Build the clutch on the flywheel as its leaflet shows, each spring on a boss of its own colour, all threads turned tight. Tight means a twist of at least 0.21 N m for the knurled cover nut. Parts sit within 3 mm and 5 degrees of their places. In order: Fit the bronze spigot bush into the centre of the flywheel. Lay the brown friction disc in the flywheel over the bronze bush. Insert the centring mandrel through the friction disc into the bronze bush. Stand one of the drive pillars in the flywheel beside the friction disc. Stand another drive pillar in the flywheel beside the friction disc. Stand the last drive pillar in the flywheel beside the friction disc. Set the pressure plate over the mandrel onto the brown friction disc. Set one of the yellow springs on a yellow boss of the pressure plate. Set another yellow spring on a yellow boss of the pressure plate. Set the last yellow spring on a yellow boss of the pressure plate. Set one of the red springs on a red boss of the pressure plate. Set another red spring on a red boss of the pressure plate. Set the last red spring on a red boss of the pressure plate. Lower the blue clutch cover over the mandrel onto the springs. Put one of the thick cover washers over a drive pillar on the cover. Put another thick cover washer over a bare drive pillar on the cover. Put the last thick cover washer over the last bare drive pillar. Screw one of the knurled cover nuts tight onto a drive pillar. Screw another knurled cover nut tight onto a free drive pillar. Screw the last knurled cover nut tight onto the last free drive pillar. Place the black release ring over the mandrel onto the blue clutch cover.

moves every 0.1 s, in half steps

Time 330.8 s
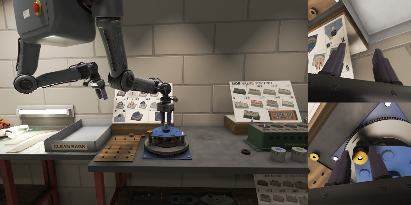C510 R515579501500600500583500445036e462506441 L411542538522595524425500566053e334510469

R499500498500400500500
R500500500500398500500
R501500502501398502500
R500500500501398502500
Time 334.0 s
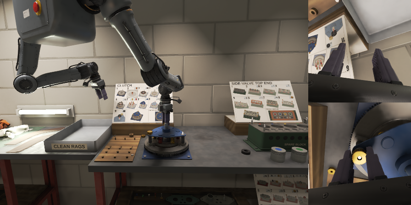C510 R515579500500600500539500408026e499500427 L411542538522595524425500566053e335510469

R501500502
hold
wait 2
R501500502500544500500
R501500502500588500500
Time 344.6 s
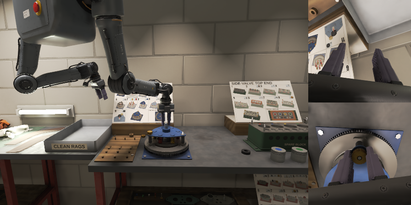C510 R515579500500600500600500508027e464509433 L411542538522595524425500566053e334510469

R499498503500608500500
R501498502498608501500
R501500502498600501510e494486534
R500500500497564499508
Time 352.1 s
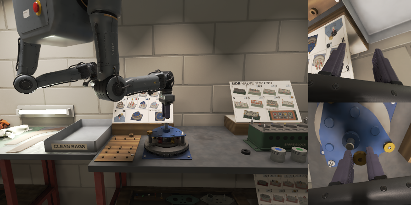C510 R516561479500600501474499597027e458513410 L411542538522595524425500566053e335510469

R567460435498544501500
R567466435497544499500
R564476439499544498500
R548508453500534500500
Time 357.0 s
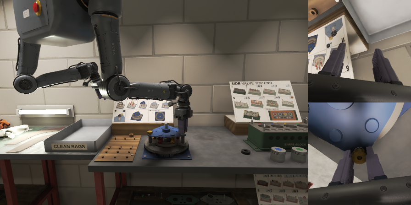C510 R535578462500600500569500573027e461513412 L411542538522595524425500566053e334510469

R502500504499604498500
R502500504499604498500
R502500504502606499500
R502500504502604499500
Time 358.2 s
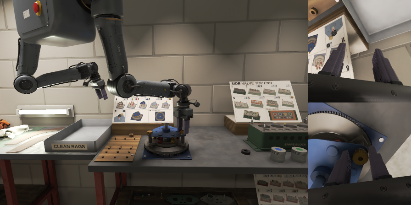C510 R535578463500600500557500418036e466512424 L411542538522595524425500566053e334510469

hold
hold
hold
hold
R500500500500456500500
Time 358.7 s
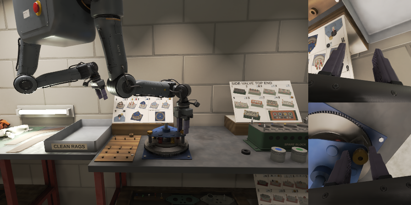C510 R535578463500600500561500421036e466512424 L411542538522595524425500566053e334510469

R500500500500412500500
R501500497498398501500
R500498500500398500500
R500500500501398502500
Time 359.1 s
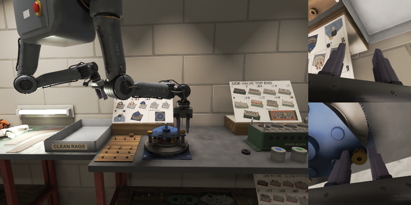C510 R535578462500600499599500487036e464513417 L411542538522595524425500566053e334510469

R499500498501398502500
R500500500500398500500
R500500500500396500500
R500500500500396500500
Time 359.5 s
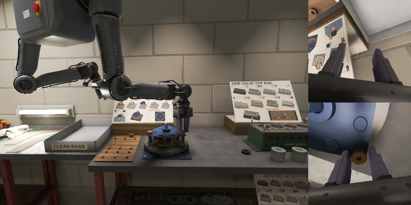C510 R535578462500600499578501562036e463513413 L411542538522595524425500566053e334510469

R500500500503398501500
R500500500501398502500
R501500502500398500500
R503500501500398500500
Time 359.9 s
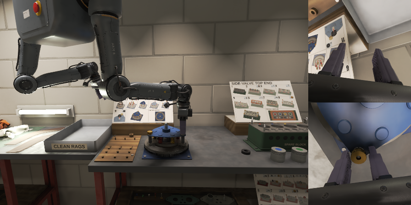C510 R535578462500600499511501599036e462513411 L411542538522595524425500566053e334510469

R500500500500398500500
R500500500500398500500
R500500500501396502500
R500500500501396502500
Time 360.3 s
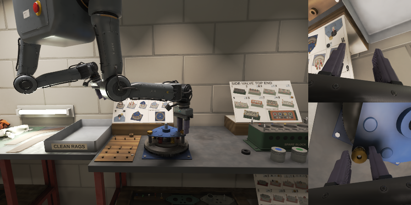C510 R535578462500600500436500577036e462513410 L411542538522595524425500566053e334510469

R498500501500398500500
R500500500500398500500e522498501
R502500499500396500500
R503498501500398500500
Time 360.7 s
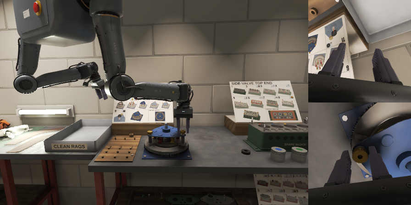C510 R535578462501600500400501508036e466513410 L411542538522595524425500566053e334510469

R498500501498398501500
R498500501499398503500
R500500500499404503464
R500500500500440500500
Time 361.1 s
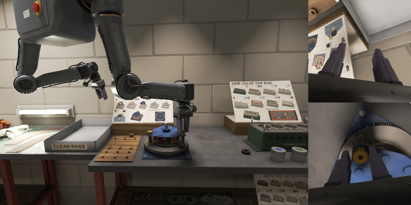C510 R535578462500600499420500440036e472512411 L411542538522595524425500566053e334510469

R500502500500476500500
hold
hold
hold
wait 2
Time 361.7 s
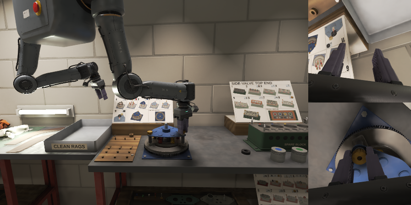C510 R535578462500600499424499435027e473512410 L411542538522595524425500566053e334510469

R502498504502546499500
R502498504502590499500
R502498504502604499500
R502498504502606499500
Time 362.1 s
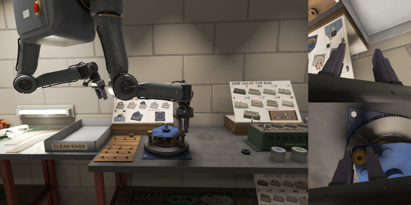C510 R535578462500600499402499482027e469512411 L410542538522595524425500566053e334510469

R502498504502606499500
R502498504501608497500
R502498504501608497500
R502498504501606497500
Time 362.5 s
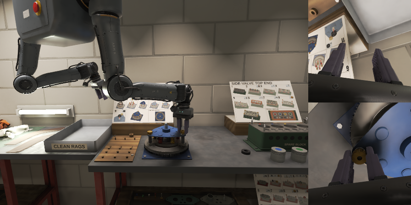C510 R535578462499600499419500558027e464513410 L410542538522595524425500566053e334510469

R502498504501606497500
R502498504501606497500
R502498504499606498500
R502498504499608498500
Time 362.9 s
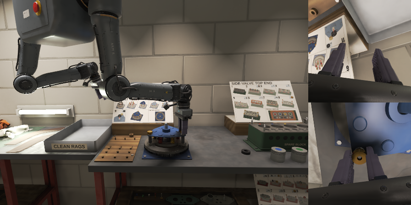C510 R535579462500600500484500599027e462513410 L410542538522595524425500566053e334510469

R502498504499608498500
R502498504499606498500
R502498504500606500500
R502498504502606499500
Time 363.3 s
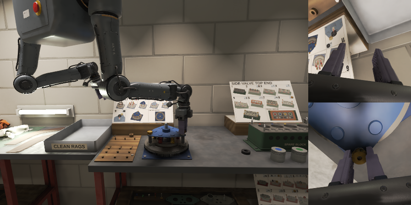C510 R535579462500600499560501580027e462513412 L410542538522595524425500566053e334510469

R502498504501606497500
R502498504500606500500
R502498504502608499500
R502498504501608497500
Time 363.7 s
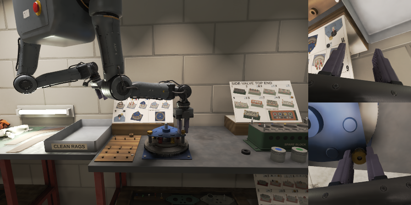C510 R535579462500600499599500513027e463513415 L410542538522595524425500566053e334510469

R502498504501606497500
R502498504501606497500
R502498504501606497500e507496528
R502498504501600497510
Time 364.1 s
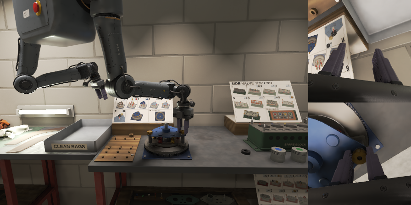C510 R535579462499600499579500438027e465512420 L411542538522595524425500566053e334510469

R502498504501564497509
R502496504499528498500
hold
R500500500
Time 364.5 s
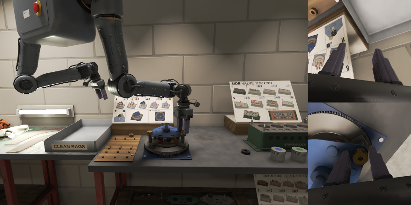C510 R535578463500600499557499418036e466511423 L411542538522595524425500566053e334510469

hold
hold
hold
hold
hold
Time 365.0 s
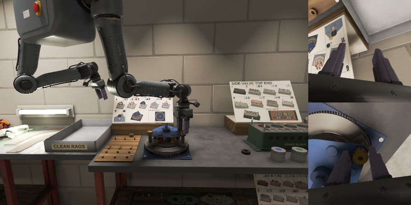C510 R535578462500600499557499418036e466511424 L411542538522595524425500566053e334510469

R500500500501456502500
R500500500501412502500
R501500497500396500500
R500500500502396499500
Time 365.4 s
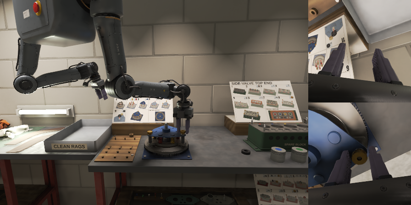C510 R535578462500600499595500468036e465512418 L411542538522595524425500566053e334510469

R500500500500396500500
R500500500500398500500
R500498500501398502500
R498500501501398502500
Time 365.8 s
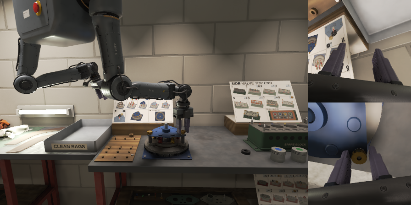C510 R535578462500600499589501546036e463513414 L411542538522595524425500566053e334510469

R500500500500398500500
R500500500500398500500
R502500499500396500500
R501500502501396502500
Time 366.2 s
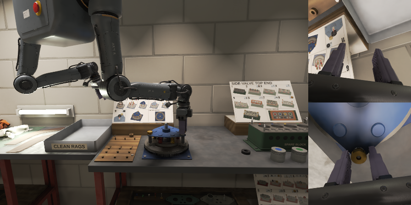C510 R535578462500600499529501596036e462513411 L411542538522595524425500566053e334510469

R500500500501398502500
R500500500500398500500
R500500500500398500500
R500500500501396502500
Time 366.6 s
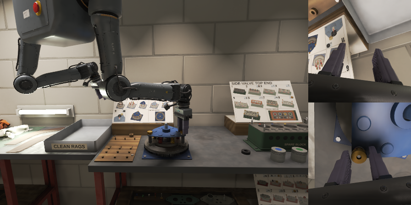C510 R535578462500600499452501588036e462513410 L411542538522595524425500566053e334510469

R500500500501396502500
R500500500500398500500
R500500500500398500500
R501500502500396500500e524498504
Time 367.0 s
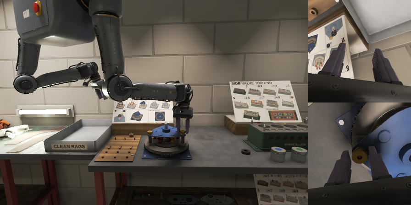C510 R535578462500600500404500527036e464513410 L411542538522595524425500566053e334510469

R501500502500396500500
R502500499498398501500
R498500501499398503500
R500500500501404502464
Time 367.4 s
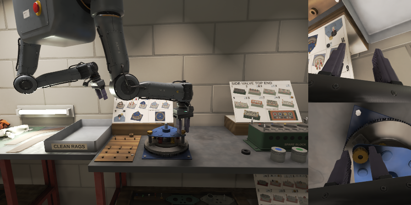C510 R535578462500600500413500450036e470512410 L411542538522595524425500566053e334510469

R500500500500438500500
R500502500500476500500
hold
R502500504
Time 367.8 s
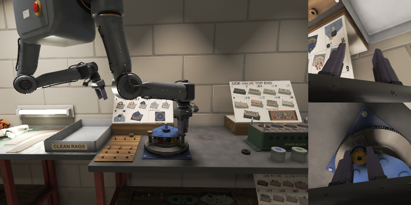C510 R535579462500600499425500434027e473512410 L411542538522595524425500566053e334510469

hold
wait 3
R502500504500546500500
R502500504500590500500
R502500504502606499500
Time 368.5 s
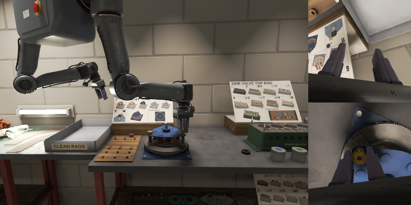C510 R535579462500600499408500462026e470512410 L410542538522595524425500566053e334510469

R502500504502608499500
R502500504502606499500
R502500504502606499500
R502500504502606499500
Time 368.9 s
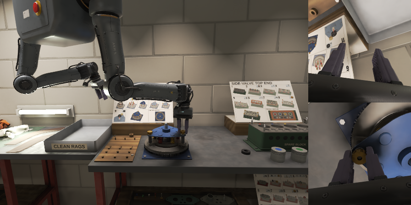C510 R535579462500600499408500540026e465513410 L410542538522595524425500566053e334510469

R502498504501608497500
R502498504501608497500
R502498504501606497500
R502498504500606500500
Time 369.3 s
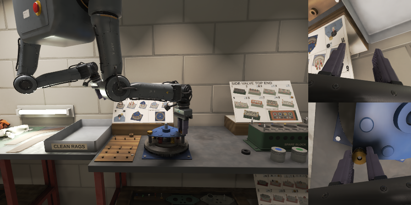C510 R535579462500600499464500593026e462513410 L410542538522595524425500566053e334510469

R502498504500608500500
R502498504501608497500
R504498503499608498500
R504498503500606500500
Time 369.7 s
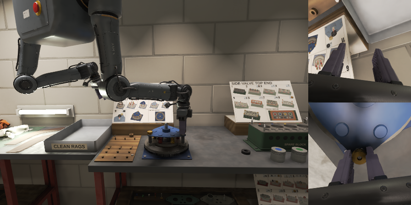C510 R535579462500600499542501591026e462513411 L410542538522595524425500566053e334510469

R502498504502606499500
R502498504501608497500
R502498504500608500500
R502498504502608499500
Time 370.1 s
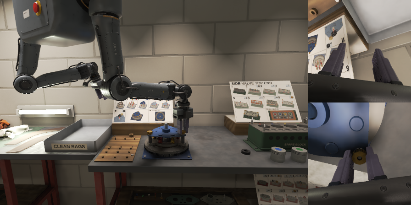C510 R535579462499600499594501533026e463513414 L410542538522595524425500566053e334510469

R501498502501608497500
R501498502501606497500
R501498502502606499500e505496524
R501498502502608499500
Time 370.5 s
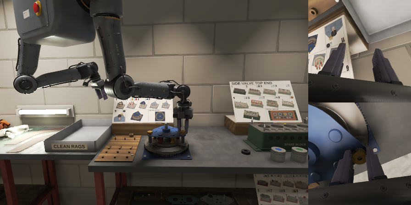C510 R535579462500600500590500456026e465512419 L411542538522595524425500566053e334510469

R501498502499602498510
R501498502499564498500
R501498502502526499500
hold
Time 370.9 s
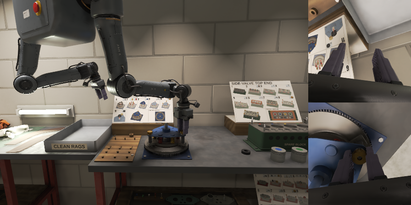C510 R535579462500600500558500418027e466511424 L411542538522595524425500566053e334510469

hold
hold
hold
hold
hold
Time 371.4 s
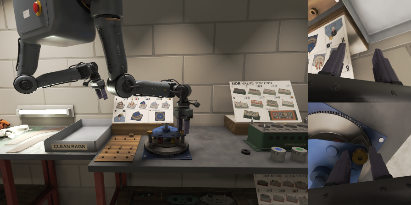C510 R535578462500600500557500418036e465511424 L411542538522595524425500566053e334510469

R500500500500456500500
R500500500500412500500
R499500498500400500500
R500500500500398500500
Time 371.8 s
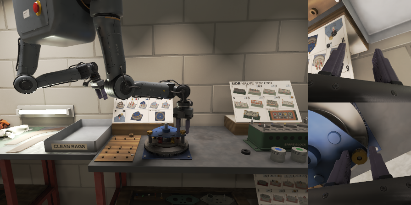C510 R535578462500600500594500467036e464512419 L411542538522595524425500566053e334510469

R500500500500398500500
R500500500500398500500
R500500500500398500500
R500500500500398500500
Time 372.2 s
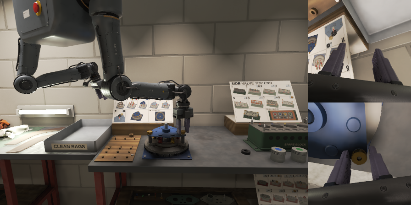C510 R535579462500600499590500544036e463513414 L411542538522595524425500566053e334510469

R500500500501400502500
R500500500501400502500
R500500500500398500500
R500500500500398500500
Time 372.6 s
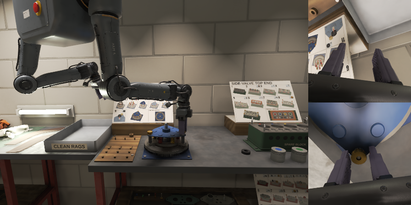C510 R535579462500600499532501595036e462513411 L411542538522595524425500566053e334510469

R502500499500398500500
R501500502501398502500
R500500500501398502500
R500500500500398500500
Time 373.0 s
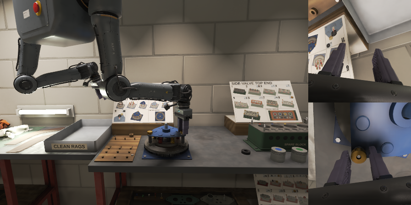C510 R535579462500600500455500589036e462513410 L411542538522595524425500566053e334510469

R500500500500398500500
R500500500500398500500
R501500502500398500500
R500500500501398502500e524496504
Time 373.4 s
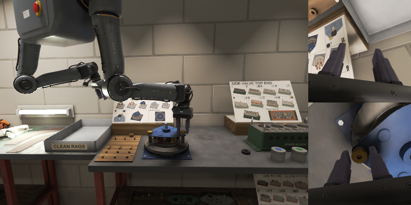C510 R535579462500600500405501531036e464513410 L411542538522595524425500566053e334510469

R500498500499398503500
R500498500498398501500
R498500501500400500500
R500502500501406502463
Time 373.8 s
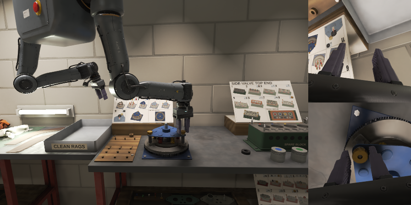C510 R535578462500600500411500455036e471512410 L411542538522595524425500566053e335510469

R500502500501440502500
R500500500500478500500
R498502501500496500500
R502500504500500500500
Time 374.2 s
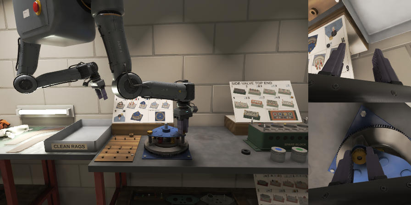C510 R535579462500600499421500438026e473512410 L411542538522595524425500566053e335510469

hold
hold
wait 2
R502500504500546500500
R502500504502590499500
